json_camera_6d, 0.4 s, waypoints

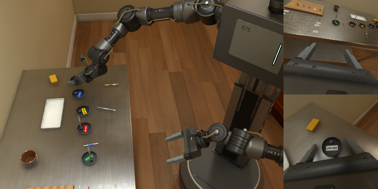R -358 -90 1582, -67 16 72, 51 -61 60, 93. L 110 220 1148, -85 36 38, 1 -71 71, 92. Camera 1961, -1 -70 -71
{"right": {"position": [-0.358, -0.090, 1.582], "rotation": [-0.540, -0.773, -0.333, 0.506, -0.615, 0.605], "gripper": 0.093}, "left": {"position": [0.110, 0.220, 1.148], "rotation": [-0.522, -0.606, -0.600, 0.011, -0.709, 0.706], "gripper": 0.092}}

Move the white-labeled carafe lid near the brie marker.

{"right": {"position": [-0.359, -0.089, 1.584], "rotation": [-0.540, -0.773, -0.332, 0.506, -0.614, 0.606], "gripper": 0.093}, "left": {"position": [0.111, 0.220, 1.148], "rotation": [-0.521, -0.606, -0.601, 0.011, -0.709, 0.706], "gripper": 0.092}}
